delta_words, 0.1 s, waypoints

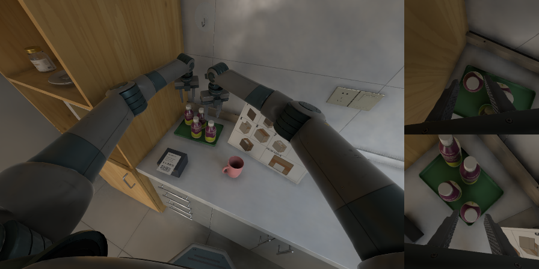R 52 505 625, -5 98 18, 96 0 27, 56. L -90 504 785, -5 95 30, 99 0 15, 56. Base. Head 12 46. Camera 699, 0 72 69, 100 0 0

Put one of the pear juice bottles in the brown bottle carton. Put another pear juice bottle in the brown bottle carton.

R down 29 near 1 ccw 1 L down 29 near 2 tipaway 0 B500500500 E496501
